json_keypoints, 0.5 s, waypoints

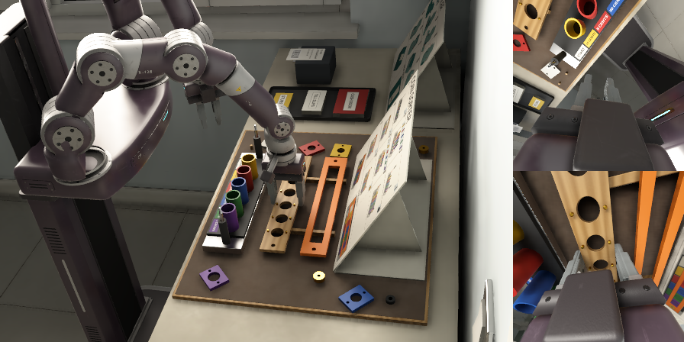R 454 9 34, 0 -1 -100, 100 0 0, 57. L 253 107 189, -1 0 -100, -87 -50 1, 26. Base. Camera 804 -1191 1071, -26 75 -60, 96 24 -12
{"right": {"points": [453.9, 9.4, 154.0, 415.1, 8.7, 34.1, 492.6, 8.7, 34.0]}, "left": {"points": [253.3, 107.2, 308.6, 232.7, 95.6, 188.7, 272.6, 118.6, 188.5]}, "base": [0.0, 0.0, 0.000]}

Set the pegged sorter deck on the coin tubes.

{"right": {"points": [452.7, 8.9, 191.1, 419.4, 8.9, 70.9, 487.0, 8.9, 71.2]}, "left": {"points": [253.1, 107.0, 308.7, 232.5, 95.6, 188.8, 272.4, 118.5, 188.6]}, "base": [-0.1, 0.0, 0.000]}
